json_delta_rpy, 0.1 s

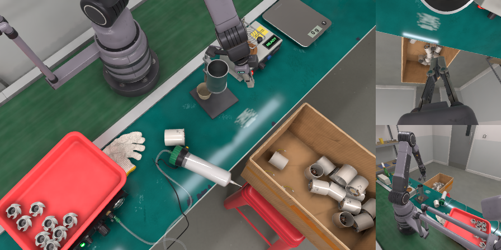R 388 164 204, 29 20 -94, -56 83 1, 0. Camera 592 -225 909, -30 23 -93, 69 72 -5

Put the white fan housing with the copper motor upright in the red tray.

{"arm": {"position": {"x": 0.1, "y": -3.3, "z": -0.5}, "rotation": {"roll": -0.6, "pitch": 0.0, "yaw": 0.0}, "grip": 0.43}}
